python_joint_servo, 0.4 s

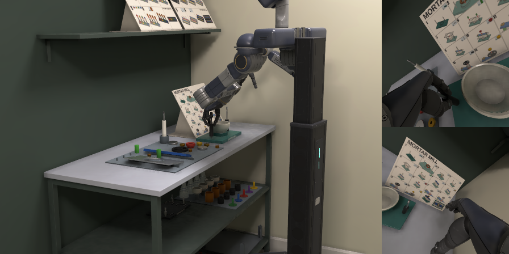R joints 83 61 -62 106 59 -85 8, 457 -398 275, 0 0 -100, 100 -1 0, 96, tips 15 -12 123, 21 106 124, 4 106 125, -13 107 122, -28 104 102. L joints -6 54 -80 77 15 -97 99, 477 -68 101, 2 1 -100, -93 -36 -3, 10, tips 15 -32 124, 24 -54 126, 6 -61 125, -10 -43 56, -22 -42 51. Torso joints 702. Base. Camera -1105 2174 644, 60 -78 -20, -79 -61 -1
right.servo_j([1.442, 1.060, -1.085, 1.856, 1.036, -1.484, 0.141])
right.gripper.move(0.096)
right.move_thumb(0.015, -0.012, 0.123)
right.move_index(0.021, 0.106, 0.124)
right.move_middle(0.004, 0.106, 0.125)
right.move_ring(-0.013, 0.107, 0.122)
right.move_little(-0.028, 0.104, 0.102)
left.servo_j([-0.111, 0.945, -1.401, 1.338, 0.260, -1.691, 1.723])
left.gripper.move(0.010)
left.move_thumb(0.015, -0.032, 0.124)
left.move_index(0.024, -0.054, 0.126)
left.move_middle(0.006, -0.061, 0.125)
left.move_ring(-0.010, -0.043, 0.056)
left.move_little(-0.022, -0.042, 0.051)
torso.move(0.702)
base.move(0.000, 0.000, 0.000)

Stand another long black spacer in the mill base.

left.servo_j([-0.110, 0.943, -1.402, 1.339, 0.259, -1.690, 1.723])
left.gripper.move(0.012)
left.move_thumb(0.015, -0.031, 0.124)
left.move_index(0.024, -0.055, 0.125)
left.move_middle(0.006, -0.063, 0.125)
left.move_ring(-0.010, -0.044, 0.055)
left.move_little(-0.021, -0.042, 0.051)
